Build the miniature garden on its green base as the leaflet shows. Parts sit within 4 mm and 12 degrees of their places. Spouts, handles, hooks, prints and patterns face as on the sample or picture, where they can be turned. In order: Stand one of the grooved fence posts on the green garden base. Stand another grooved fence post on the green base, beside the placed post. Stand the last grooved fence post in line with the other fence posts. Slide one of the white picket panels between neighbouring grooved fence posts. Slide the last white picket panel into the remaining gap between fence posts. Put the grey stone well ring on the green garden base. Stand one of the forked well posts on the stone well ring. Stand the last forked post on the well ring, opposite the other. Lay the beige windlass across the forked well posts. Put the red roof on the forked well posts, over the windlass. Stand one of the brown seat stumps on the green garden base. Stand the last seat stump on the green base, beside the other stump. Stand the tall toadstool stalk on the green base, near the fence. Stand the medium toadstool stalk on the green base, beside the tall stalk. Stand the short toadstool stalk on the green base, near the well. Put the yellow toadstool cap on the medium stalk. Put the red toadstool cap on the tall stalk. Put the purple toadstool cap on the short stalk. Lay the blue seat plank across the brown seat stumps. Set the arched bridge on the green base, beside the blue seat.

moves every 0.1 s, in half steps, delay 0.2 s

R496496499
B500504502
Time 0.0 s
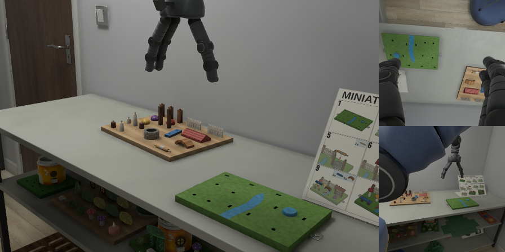C517 R499534481500600499425501566152t500408677i515590678m485590678e437423393

B502513508
R495496505 B503526515
B504538522
B505549528
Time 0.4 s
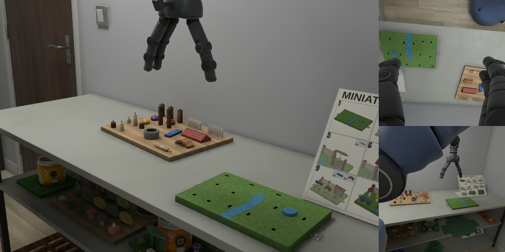C517 R496534488500600500424500565152t500408677i515590678m485590678e436423400

B505556532
B505561535
B506563537
B506562536
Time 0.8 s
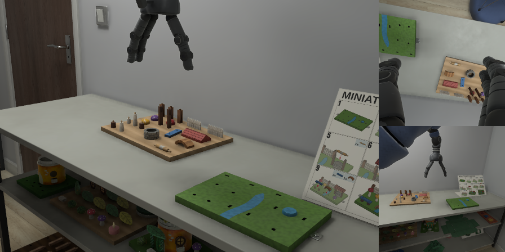C517 R479534524500600499418501557152t500408677i515590678m485590678e428423429

B505557533
B505549529
B504539523
B503528516
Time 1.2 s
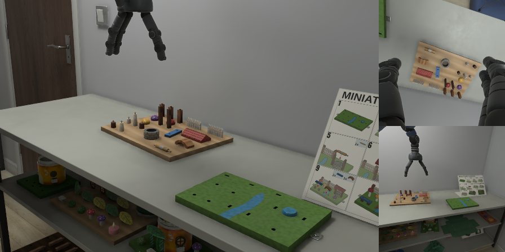C517 R459534558501600499413501549152t500408677i515590678m485590678e418423458

B502515509
hold
hold
hold
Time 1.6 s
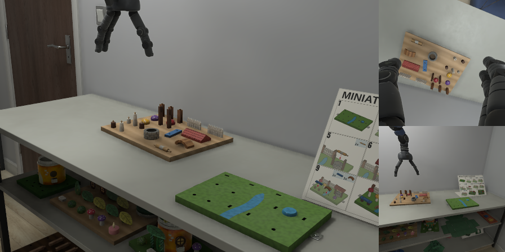C517 R453534568501600499411501546152t500408677i515590678m485590678e414423468

hold
R494494503t500501500i500499500m500499500
R498500503500498500500t500509500i500491500m500491500
R505506507t500512500i500488500m500488500
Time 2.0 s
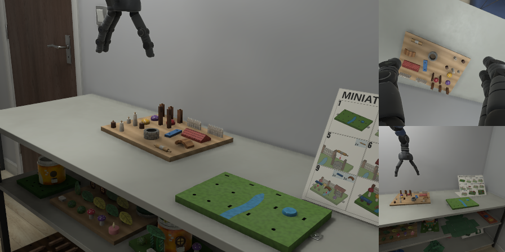C517 R453534568501600499411501546152t500408677i515590678m485590678e414423468

R509510512501496503500t500511500i500489500m500489500
R511512518501494503500t500509499i500490499m500490499
R514514524502492501500t500507500i500489500m500489500
R517518528503490502500t500506500i500489500m500489500
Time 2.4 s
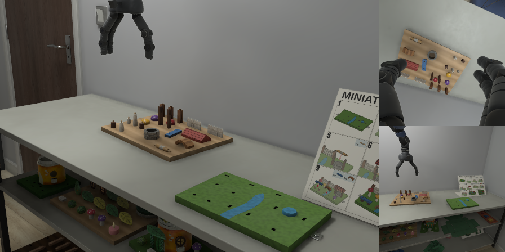C517 R455536571499600499410499543132t500422677i515576679m485576679e417424471

R517518528503490504500t500506500i500489500m500489500
R518518529503490504500t500507500i500489500m500489500
R518518529503490502500t500507500i500489500m500489500
R518520526503490502500t500508500i500489500m500489500
